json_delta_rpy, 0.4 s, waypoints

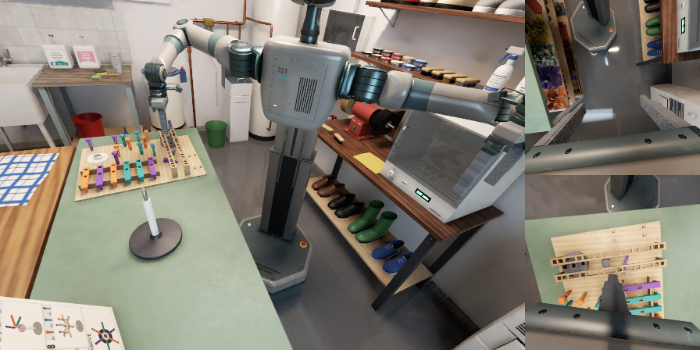R 203 -562 1039, 1 1 -100, 86 52 1, 0. L 361 551 1265, 0 0 -100, -71 71 0, 128. Base. Camera 1000 183 1595, -76 -23 -60, -36 93 10

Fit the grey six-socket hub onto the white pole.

{"right": {"position": {"x": -145.2, "y": -47.0, "z": -63.3}, "rotation": {"roll": -0.2, "pitch": 0.0, "yaw": 16.6}}, "left": {"position": {"x": -0.7, "y": 0.8, "z": -0.3}}, "base": {"forward": 0.1, "left": 0.1, "turn_left": 0.0}}
